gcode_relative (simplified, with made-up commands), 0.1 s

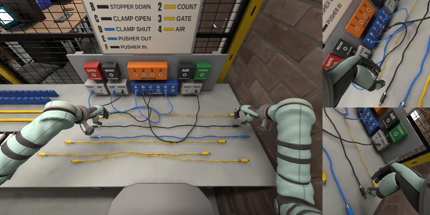R 430 -363 86, 3 -10 -99, 94 35 0, 21, tips 13 22 104, 20 56 106, 5 56 105. L 428 267 87, 5 8 -100, -95 32 -2, 22, tips 13 -22 104, 20 -57 106, 5 -57 105. Base. Head 0 45. Camera 132 0 552, 62 0 -78, 0 -100 0

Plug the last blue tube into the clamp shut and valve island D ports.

T1 G91 G1 X-9.2 Y-7.6 Z-1.8 A0.6 B0.2 C-4.0 S21.4
T2 G91 G1 X-9.9 Y8.7 Z-1.8 A-0.1 B0.5 C3.7 S21.9
